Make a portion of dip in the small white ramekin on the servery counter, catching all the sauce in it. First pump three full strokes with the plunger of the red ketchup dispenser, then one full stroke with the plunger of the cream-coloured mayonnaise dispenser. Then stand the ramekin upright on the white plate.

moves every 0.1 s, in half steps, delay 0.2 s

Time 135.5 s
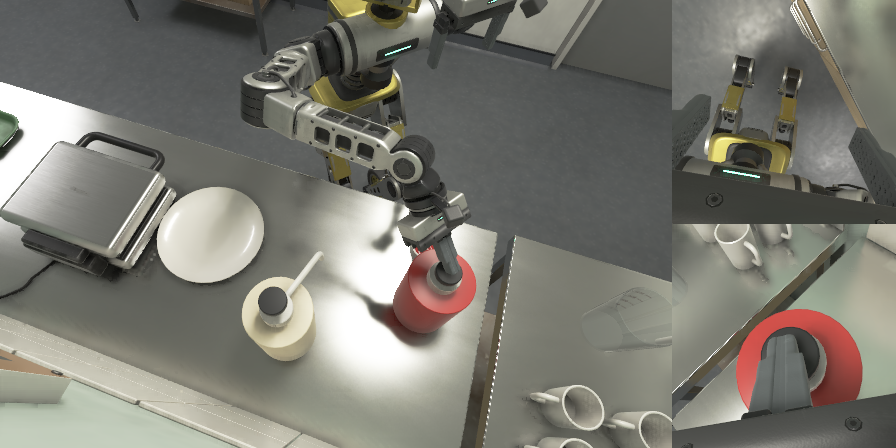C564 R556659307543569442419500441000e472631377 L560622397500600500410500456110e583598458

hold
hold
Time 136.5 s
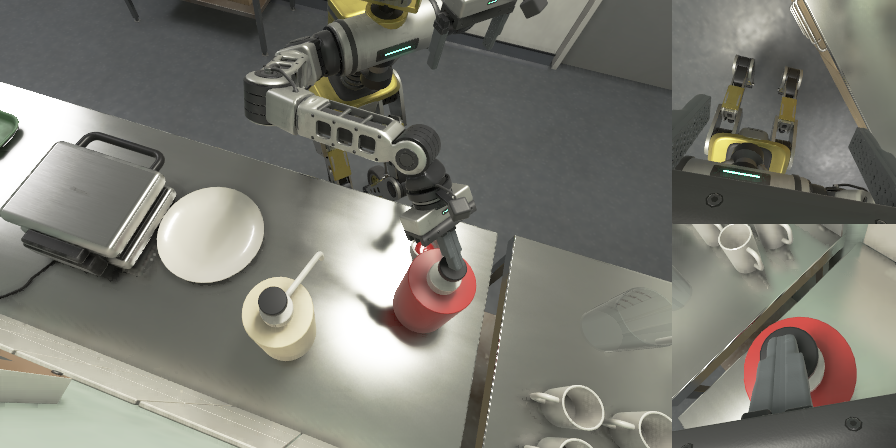C564 R556652307542571443419500441000e474629377 L560622397500600500410500456110e583598458

R500534500
R499542498
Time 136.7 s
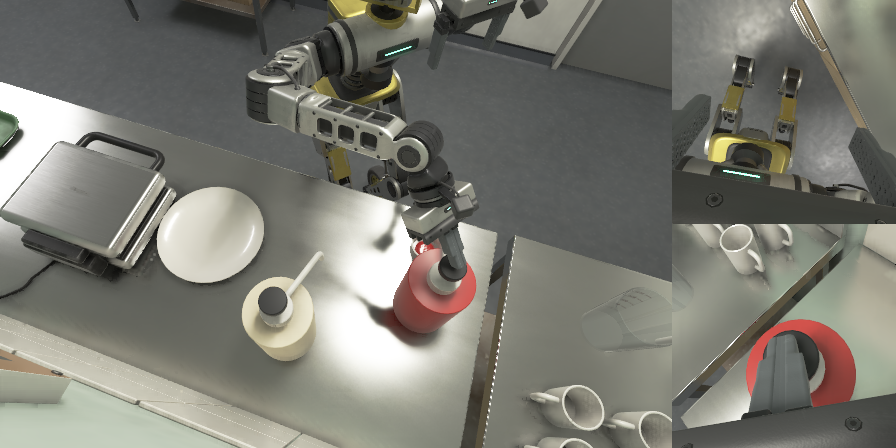C564 R556651307542571443419500441000e475629377 L560622397500600500410500456110e583598458

R499544498
R499540498
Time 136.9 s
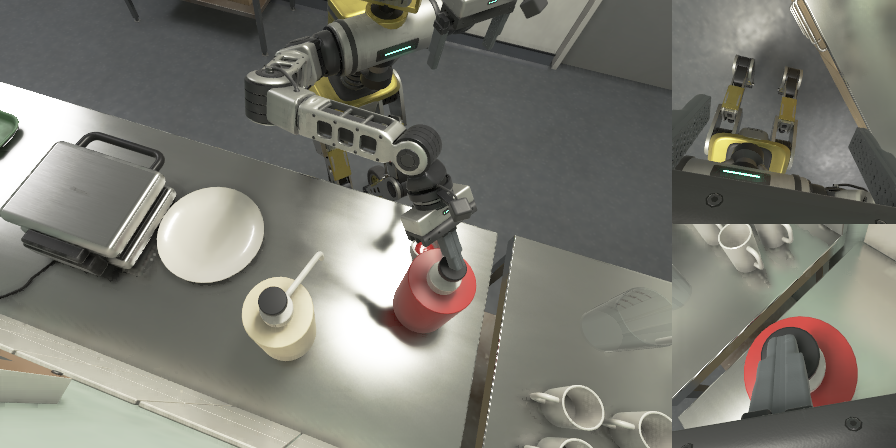C564 R556654307542571443419500441000e474629377 L560622397500600500410500456110e583598458

R497536499
R497528499
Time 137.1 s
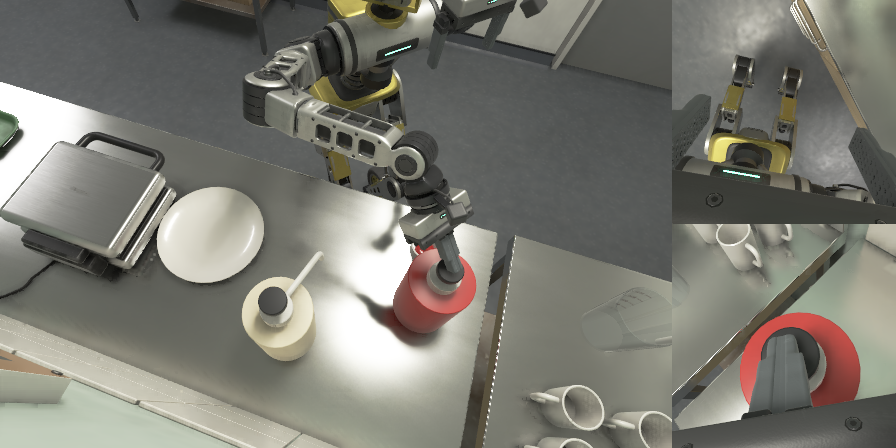C564 R556658307542570443419500441000e473630377 L560622397500600500410500456110e583598458

R499522498
R500502496
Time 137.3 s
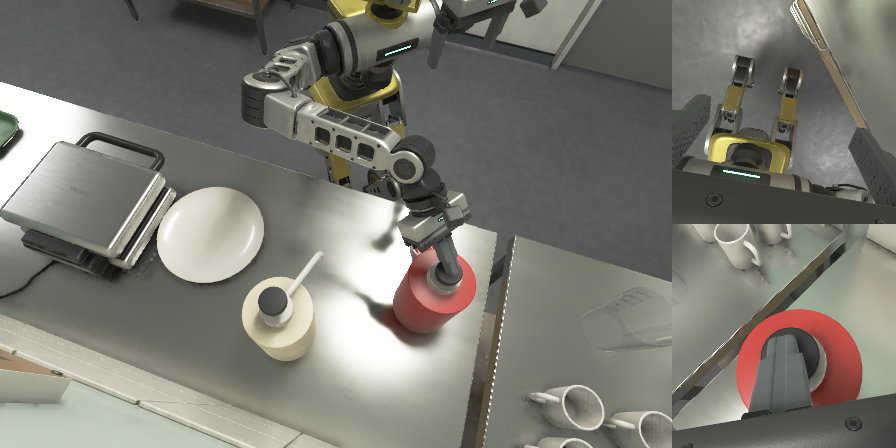C564 R556659307543569442419500441000e472631377 L560622397500600500410500456110e583598458

R501480497e513496499
R500460500e513492501
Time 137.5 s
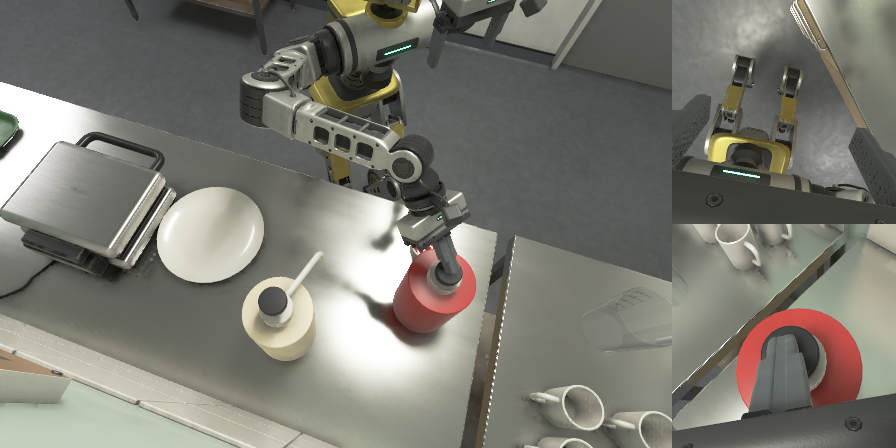C564 R556659307543569442419500441000e472631377 L560622398500600500410500456110e583598458

R500458500
R500472500
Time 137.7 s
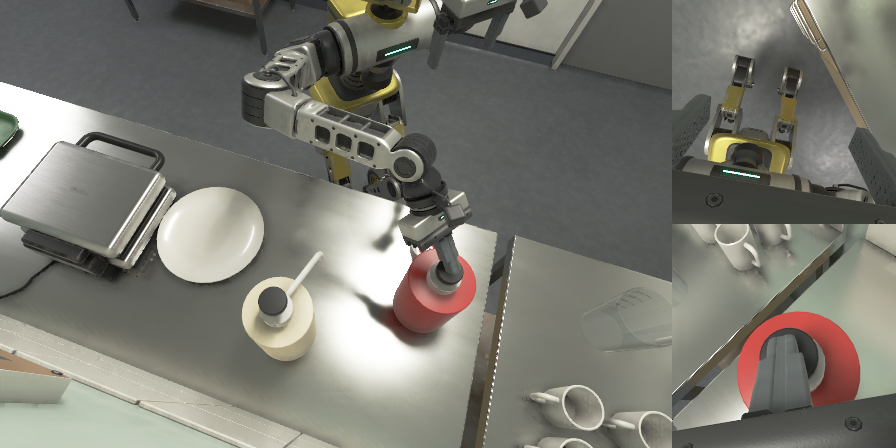C564 R556657307542570442419500441000e473630377 L560622397500600500410500456110e583598458

R500492500
R500516500
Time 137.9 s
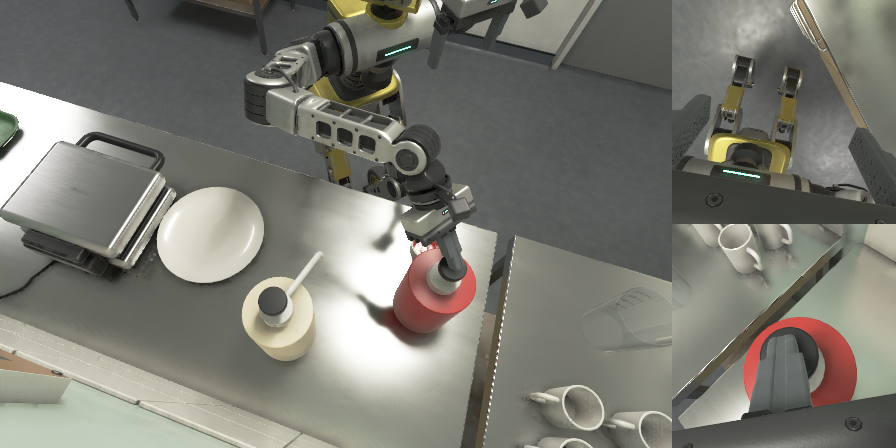C564 R556652307542571443419500441000e474629377 L560622397500600500410500456110e583598458

R500534500
R499542498
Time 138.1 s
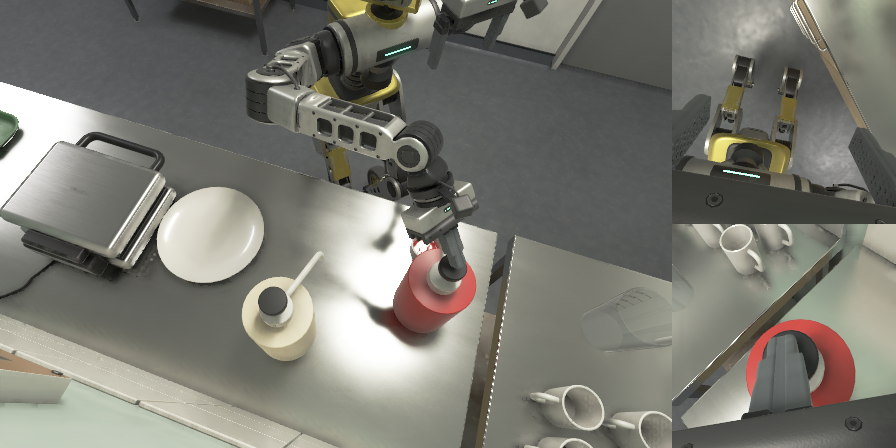C564 R556651307542571443419500441000e474629377 L560622397500600500410500456110e583598458

R500544500
R500540500
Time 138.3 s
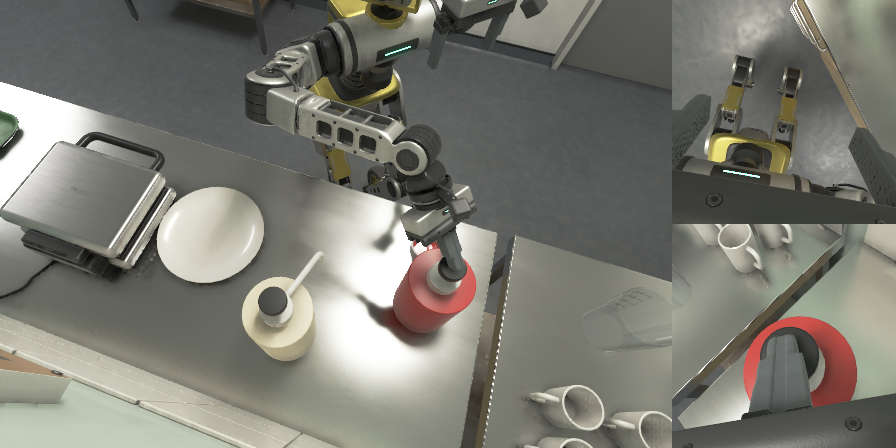C564 R556654307542571443419500441000e474629377 L560622397500600500410500456110e583598458

R500536500
R499528498
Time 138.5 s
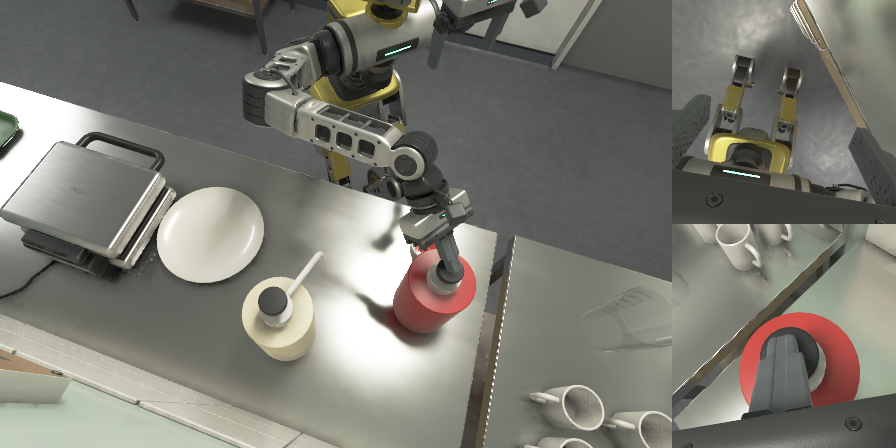C564 R556658307542570442419500441000e473630377 L560622397500600500410500456110e583598458

hold
hold
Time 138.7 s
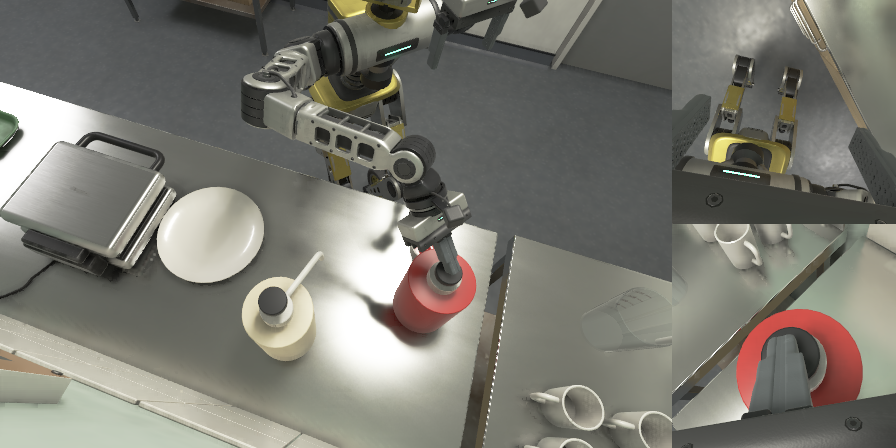C564 R556659307543569442419500441000e472631377 L560622397500600500410500456110e583598458

hold
hold
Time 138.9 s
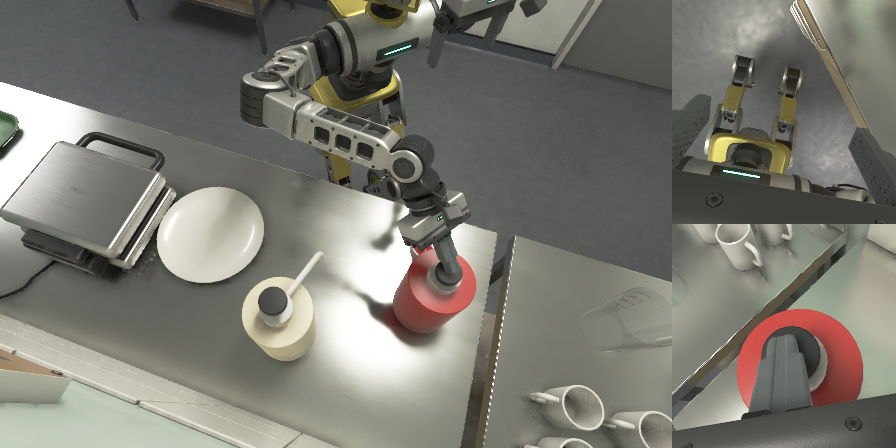C564 R556659307543569442419500441000e472631377 L560622398500600500410500456110e583598458

hold
hold
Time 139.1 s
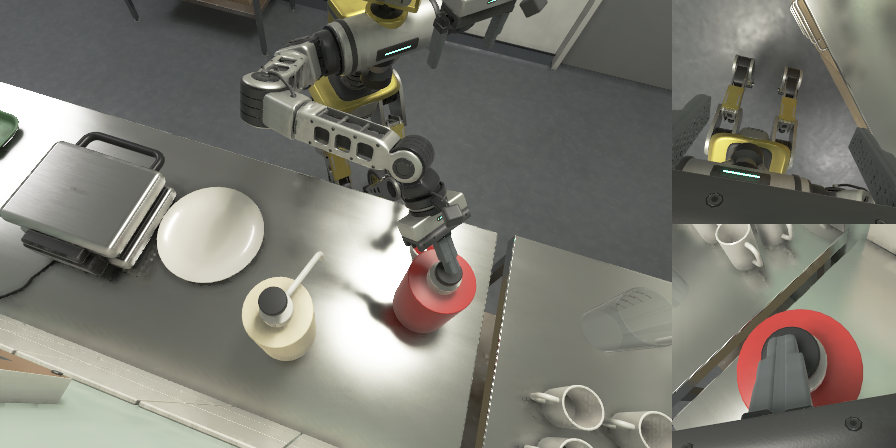C564 R556659307543569442419500441000e472631377 L560622398500600500410500456110e583598458

R499502498
R499478498e511494500
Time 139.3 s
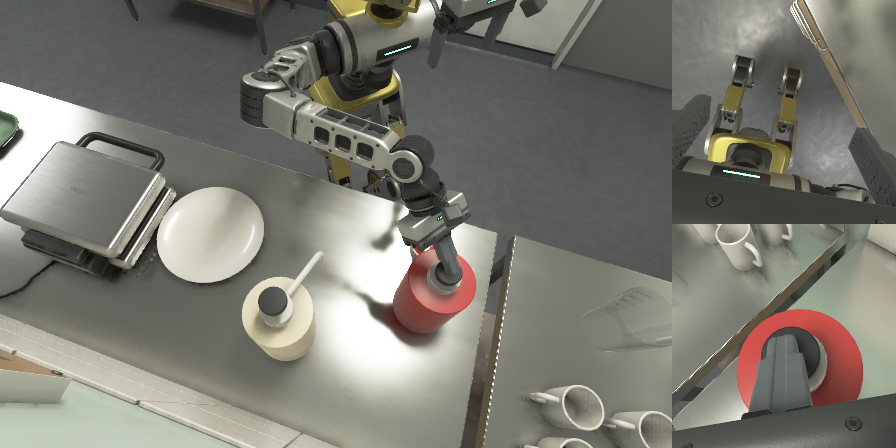C564 R556659307543569442419500441000e472631377 L560622398500600500410500456110e583598458

R500444506e513484506
R501432523503500503540e511474513
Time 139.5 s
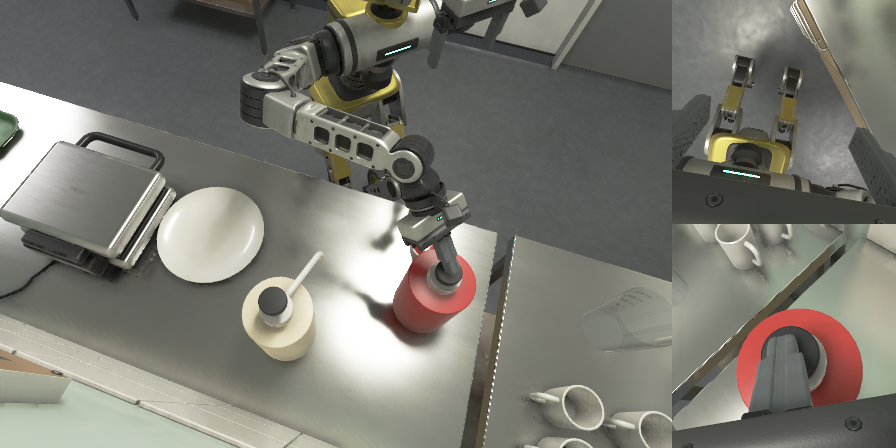C564 R556659307542570442419500441000e472631377 L560622397500600500410500456110e583598458

R503458559506500504540e494472517
R504496588508500505540e478478519
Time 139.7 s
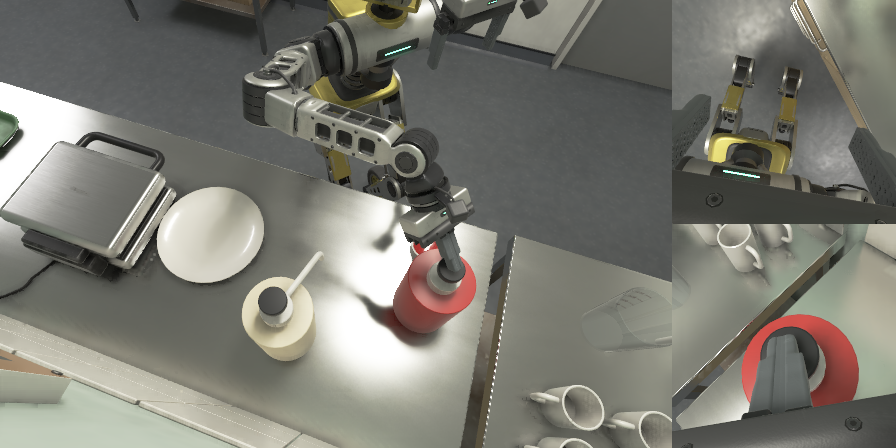C564 R556653307542570443419500441000e473629377 L560622397500600500410500456110e583598458

R503526597508500505540e470484518
R503540597508500505540e473490515
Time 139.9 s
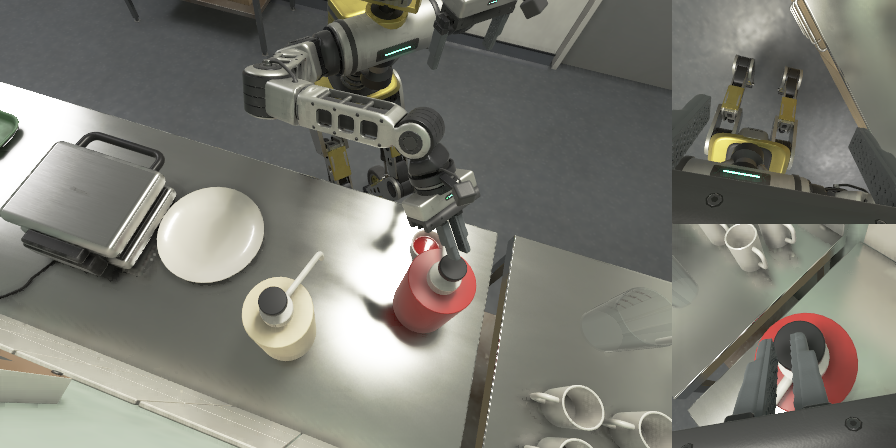C564 R556648313541572444419500441028e473626379 L560622397500600500410500456110e583598458

R503554591509500507540e480494510
R502566583509500507530e486500503
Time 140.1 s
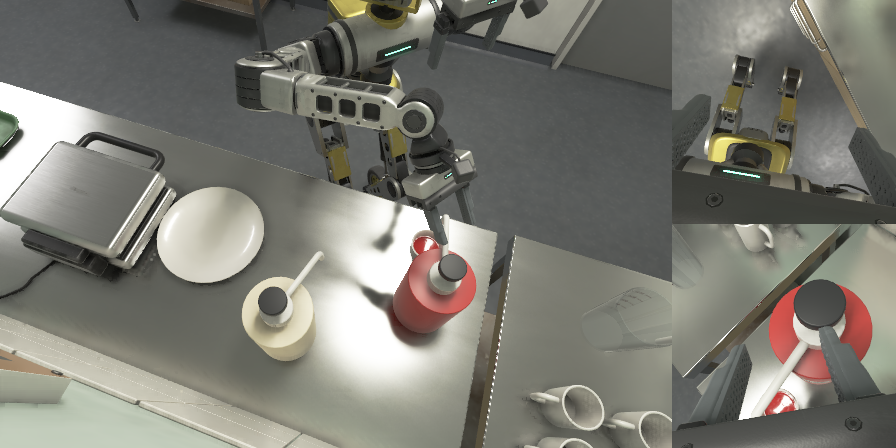C564 R556650324540574446419500441068e470624381 L560622397500600500410500456110e583598458

R503580568509500507500e492506497
R501590553511500506500e499512492
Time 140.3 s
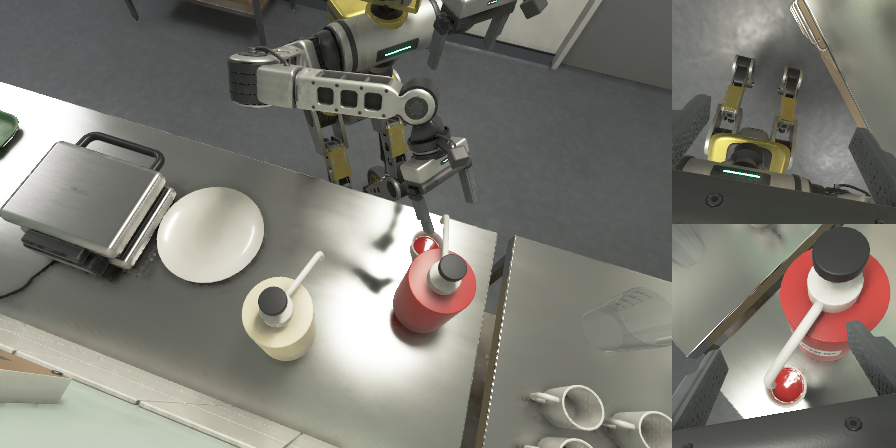C564 R557656334538577448419500441108e467624382 L560622397500600500410500456110e583598458

R501598536511500506500e506520487
R502602523508500505500e510524481
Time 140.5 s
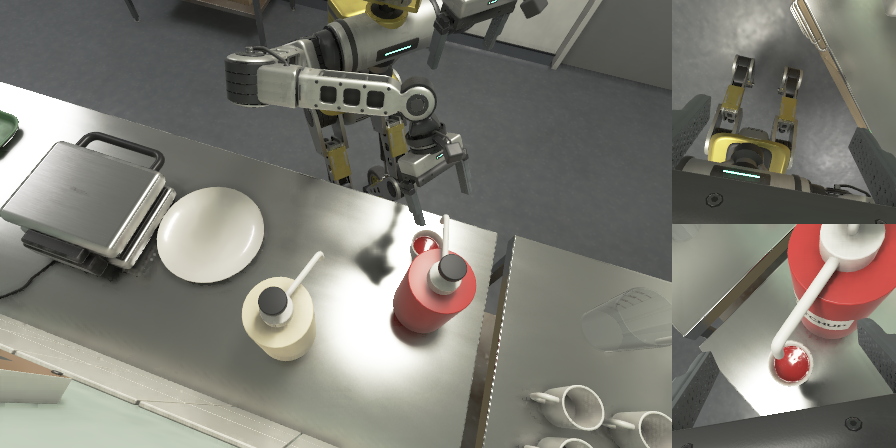C564 R557664341536579451419500441110e466624382 L560622397500600500410500456110e583597458

R502604510508500505500e515528479
R500600504508500505500e517530478
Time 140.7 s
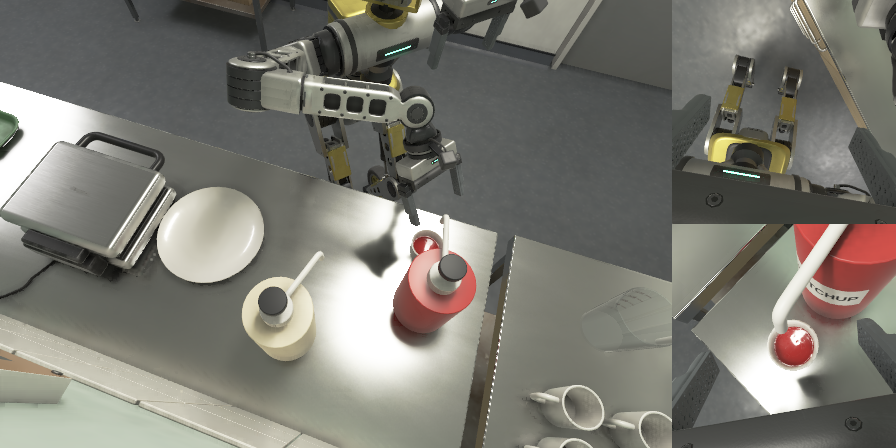C564 R557675346534582454419500441110e467626381 L560622397500600500410500456110e583598458

R501584502508498505500e516528481
R501562502506498504500e514522486
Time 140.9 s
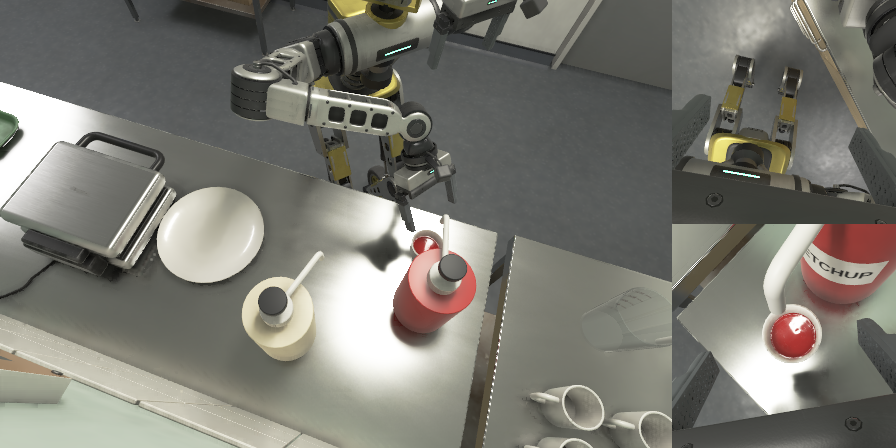C564 R557686347532584456419500441110e468629378 L560622397500600500410500456110e583598458

R500534500
R500510500
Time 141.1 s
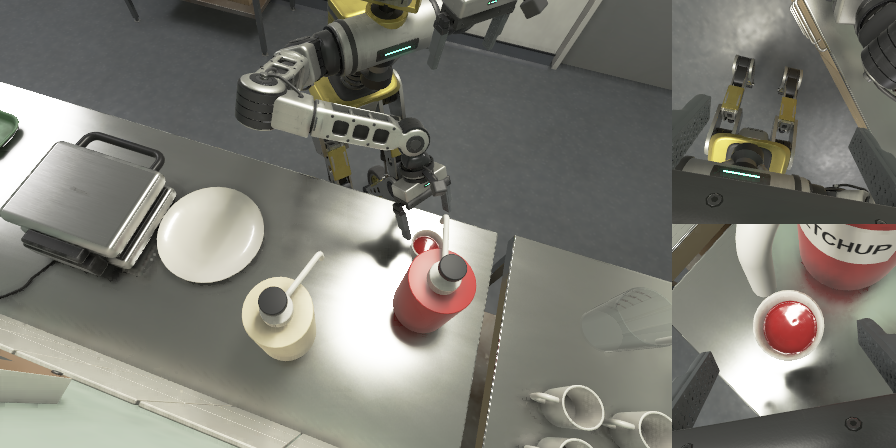C564 R557695347530586459419500441110e470632376 L560622397500600500410500456110e583598458

hold
hold
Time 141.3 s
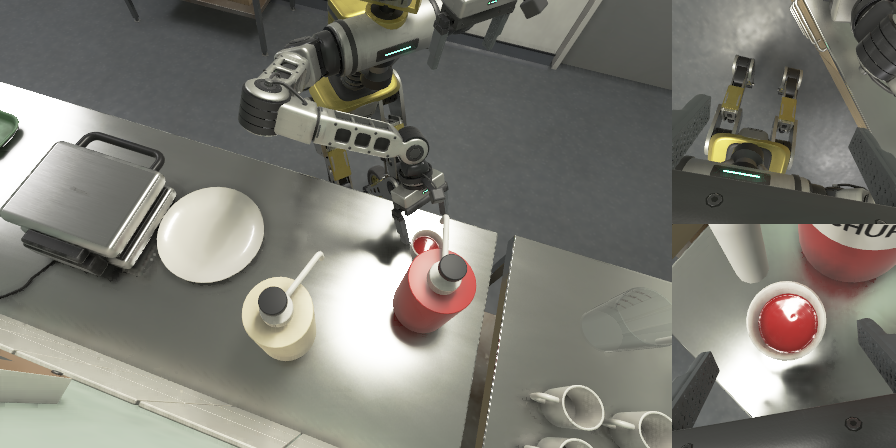C564 R557700347529587460419500441110e471634375 L560622397500600500410500456110e583598458

R506522489
R514544480
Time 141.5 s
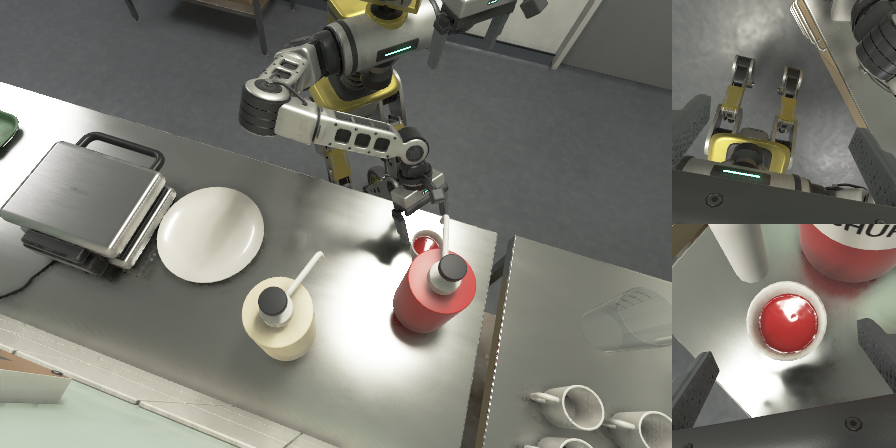C564 R557700347530587460419500441110e471634375 L560622397500600500410500456110e583598458

R518558474
R520558473
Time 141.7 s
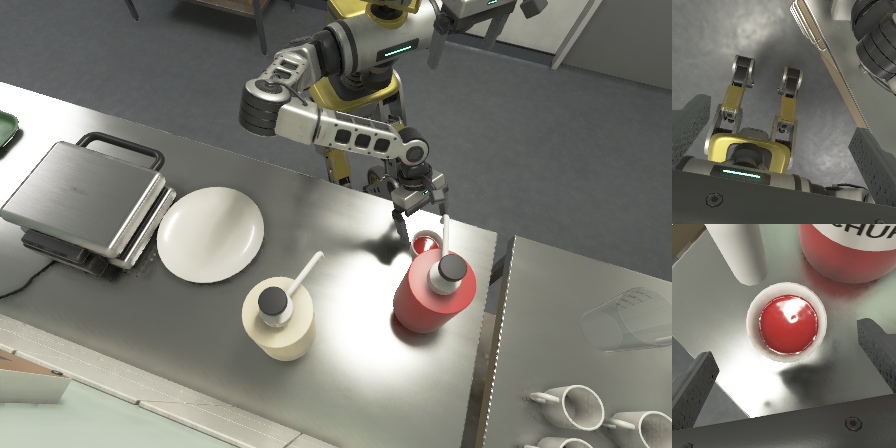C564 R557701346530587460419500441110e472634375 L560622397500600500410500456110e583598458

R515548477e524530484
R509532484e513526489
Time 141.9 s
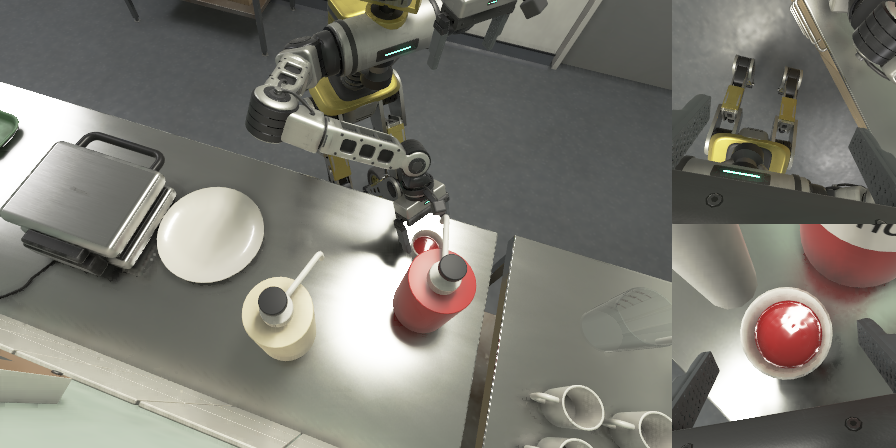C564 R559708343529587460419500441110e475637373 L560622397500600500410500456110e583598458

R503516492
hold
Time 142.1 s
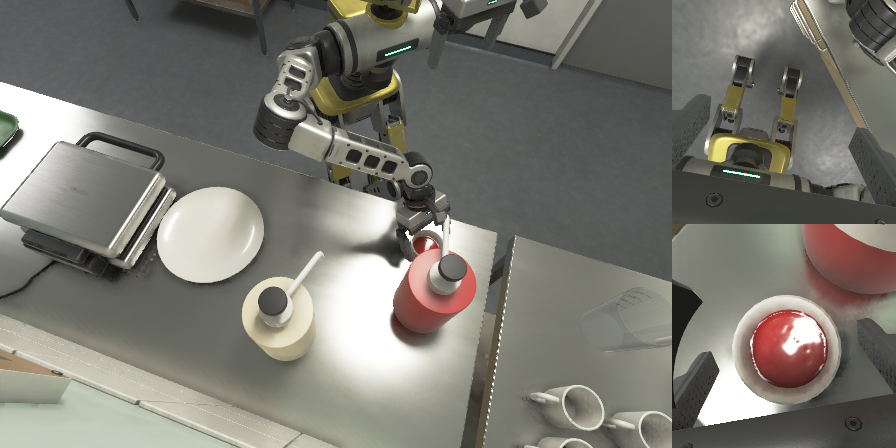C564 R561713341529587460419500441110e478640372 L560622397500600500410500456110e583598458

hold
R500500500500500500460
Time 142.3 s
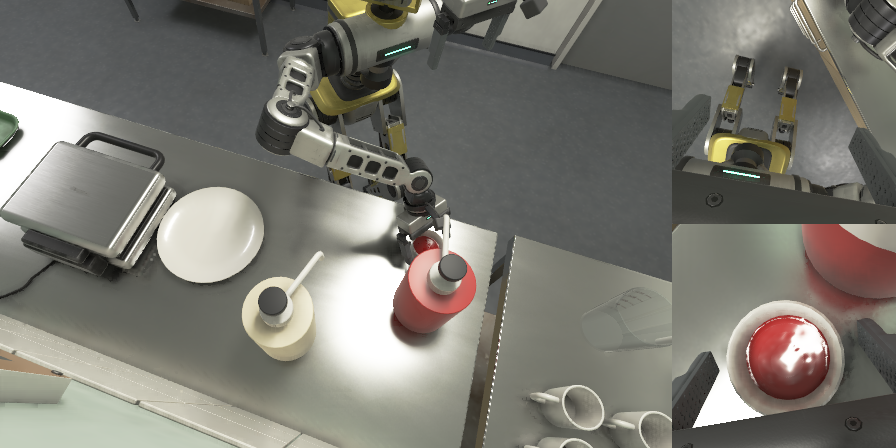C564 R562715340529587460419500441110e479642371 L560622397500600500410500456110e583598458

hold
hold
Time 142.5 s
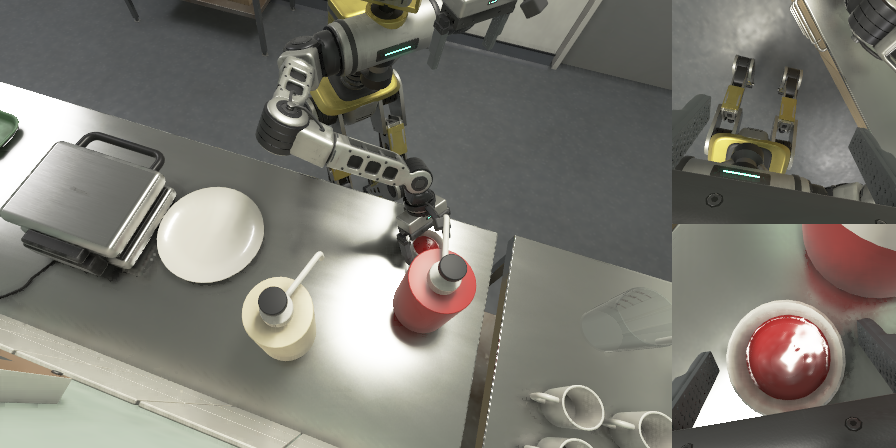C564 R562715340530587460419500441110e479642371 L560622397500600500410500456110e583598458

hold
hold
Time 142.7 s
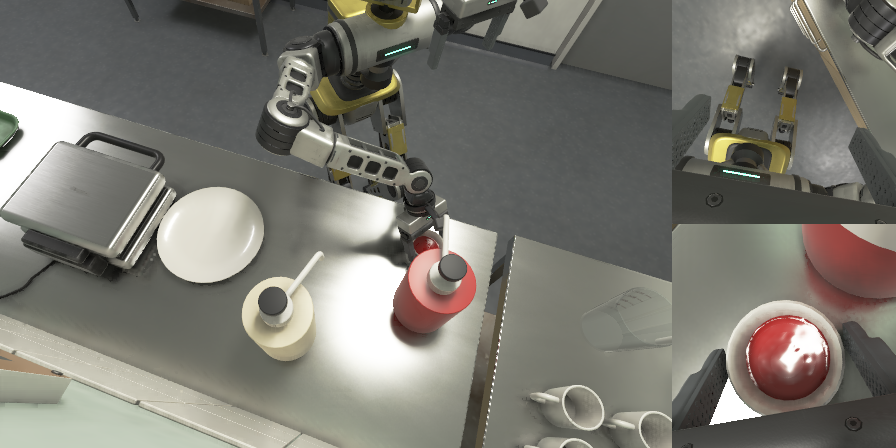C564 R562715340529587460419500441076e479642371 L560622397500600500410500456110e583598458

R500500500500500500492
hold
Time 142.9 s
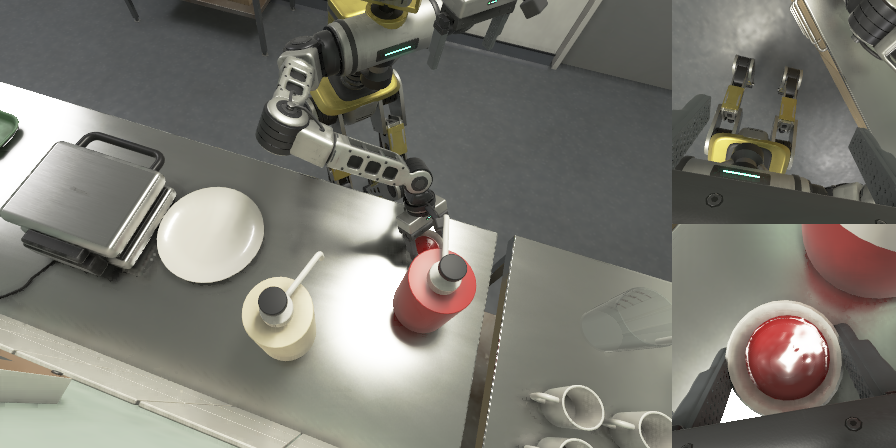C564 R562715340530587460419500441076e479642371 L560622397500600500410500456110e583598458

hold
hold
